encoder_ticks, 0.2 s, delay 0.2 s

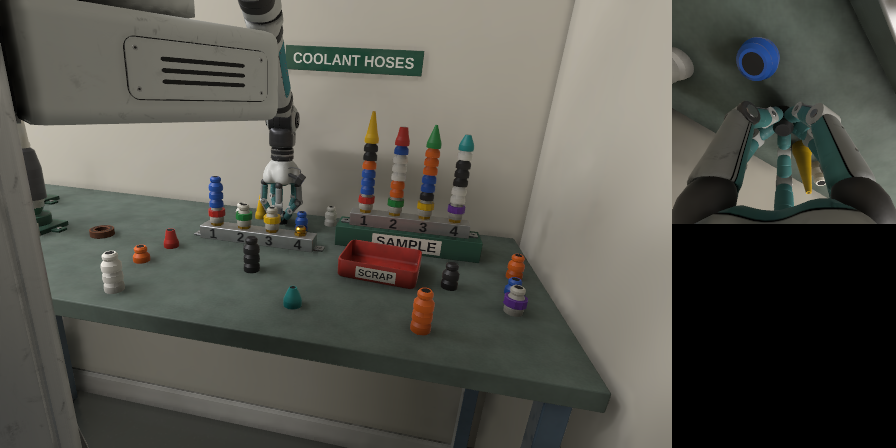R joints -38 75 66 0 38 -77, 561 394 888, 0 0 -100, -42 91 0, 18, tips 0 -16 146, 15 -5 146, 10 14 146, -11 15 146, -18 -6 146. Torso joints 911. Base. Camera -85 -428 1231, 68 65 -33, 70 -71 6
1614,2900,2803,2048,2485,1172,18,0,-16,146,15,-5,146,10,14,146,-11,15,146,-18,-6,146,911,0,0,2048

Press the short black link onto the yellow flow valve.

1614,2882,2820,2048,2487,1172,38,0,21,115,-29,9,99,-18,-26,97,18,-24,99,28,9,99,911,0,0,2048
